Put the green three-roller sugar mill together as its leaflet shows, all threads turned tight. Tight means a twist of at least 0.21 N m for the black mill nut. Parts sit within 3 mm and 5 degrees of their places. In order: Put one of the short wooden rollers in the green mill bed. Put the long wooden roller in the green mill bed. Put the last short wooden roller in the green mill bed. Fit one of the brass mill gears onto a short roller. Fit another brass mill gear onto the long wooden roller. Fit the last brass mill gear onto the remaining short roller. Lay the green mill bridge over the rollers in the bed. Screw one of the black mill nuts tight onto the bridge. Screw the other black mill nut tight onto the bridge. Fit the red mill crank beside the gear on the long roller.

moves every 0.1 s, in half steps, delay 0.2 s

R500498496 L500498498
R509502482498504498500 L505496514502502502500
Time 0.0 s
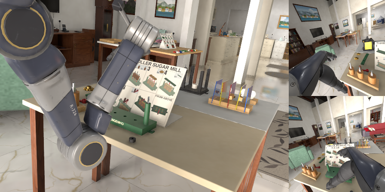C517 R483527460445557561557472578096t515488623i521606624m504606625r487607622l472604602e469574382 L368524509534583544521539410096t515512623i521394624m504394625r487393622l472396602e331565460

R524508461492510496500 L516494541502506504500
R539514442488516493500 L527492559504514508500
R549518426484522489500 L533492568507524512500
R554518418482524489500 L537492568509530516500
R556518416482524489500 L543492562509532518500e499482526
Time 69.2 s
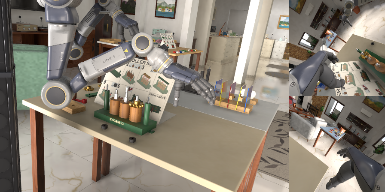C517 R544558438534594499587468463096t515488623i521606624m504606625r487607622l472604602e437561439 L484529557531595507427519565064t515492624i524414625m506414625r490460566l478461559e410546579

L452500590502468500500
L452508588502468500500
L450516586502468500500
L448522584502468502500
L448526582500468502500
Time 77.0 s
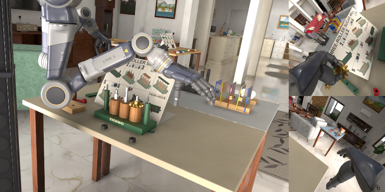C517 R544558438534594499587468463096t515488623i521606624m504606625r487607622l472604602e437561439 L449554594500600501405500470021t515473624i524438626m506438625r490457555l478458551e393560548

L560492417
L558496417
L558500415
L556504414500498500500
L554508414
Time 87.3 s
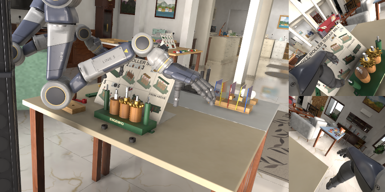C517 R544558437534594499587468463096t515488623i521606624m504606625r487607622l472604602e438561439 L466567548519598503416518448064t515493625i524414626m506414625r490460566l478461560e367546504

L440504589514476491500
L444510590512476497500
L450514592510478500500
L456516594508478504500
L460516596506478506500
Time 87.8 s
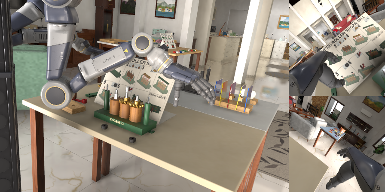C517 R544558437534594499587468463096t515488623i521606624m504606625r487607622l472604602e438561439 L449567572528594519431533435064t515493625i524414626m506414625r490460566l478461560e356535498

L464520596506478506500
L468524597504478504500
L472526597502478504500
L475526599498480504500
L479528601492480506500
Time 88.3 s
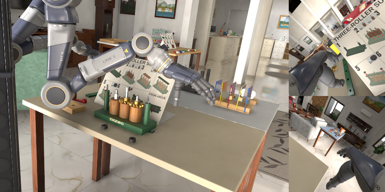C517 R544558437534594499587468463096t515488623i521606624m504606625r487607622l472604602e438561439 L439572597520594528443534425064t515493625i524414626m506414625r490460566l478461560e365546506

L485530599488478505500
L489532600484478507500
L493536600482480507500
L497538598482480505500
L502542596484480505500
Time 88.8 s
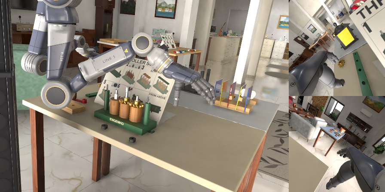C517 R544558438534594499587468463096t515488623i521606624m504606625r487607622l472604602e438561439 L433581628509597522459523412064t515493625i524414626m506414625r490460566l478461560e389559525

L506546594484482505500
L514550591484486505500
L520556585486490505500
L523552567492494506500
L522544543
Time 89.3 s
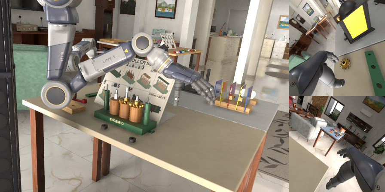C517 R544558438534594499587468463096t515488623i521606624m504606625r487607622l472604602e437561439 L434593652503600506473507404064t515493625i524414626m506414625r490460566l478461560e415557551

L513528521500498502500
hold
L498498498502500500500
hold
hold
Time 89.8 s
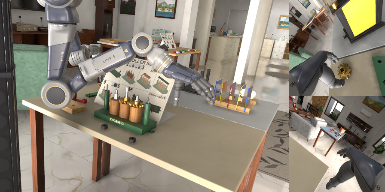C517 R544558438534594499587468463096t515488623i521606624m504606625r487607622l472604602e437561439 L440604665500600499477499403064t515493625i524414626m506414625r490460566l478461560e422552564

hold
hold
L500500498
hold
hold
L500512502t500499500i500501500m500502500
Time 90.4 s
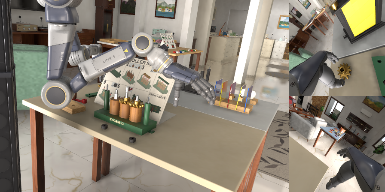C517 R544558438534594499587468463096t515488623i521606624m504606625r487607622l472604602e437561439 L440605665500600499477499403064t515493625i524414626m506414625r490460566l478461560e421552563

L502528504t500495500i500504500m500505500
L502532502
L500528500502502500500t500496500i500505500m500505500
L498516500t500496500i500505500m500505500
L498504498t500496500i500505500m500505500
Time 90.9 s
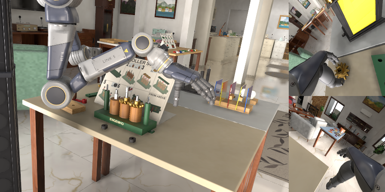C517 R544558438534594499587468463096t515488623i521606624m504606625r487607622l472604602e437561439 L440611665500600499477499403056t515489625i524417626m506418625r490460566l478461560e421552564

Li500505500m500505500
Lt500496500i500505500m500505500
Lt500496500i500505500m500505500
Lt500496500i500506500m500505500
Lt500495500i500506500m500505500
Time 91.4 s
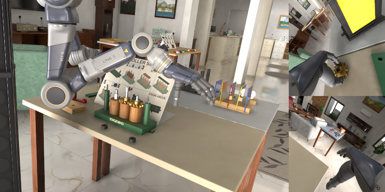C517 R544558438534594499587468463096t515488623i521606624m504606625r487607622l472604602e437561439 L440612666500600500476500403043t515484625i524425626m506426625r490460566l478461560e421552564

Lt500495500i500506500m500505500
Lt500495500i500506500m500505500
Lt500495500i500506500m500505500
Lt500495500i500506500m500505500
Lt500494500i500501500m500505500
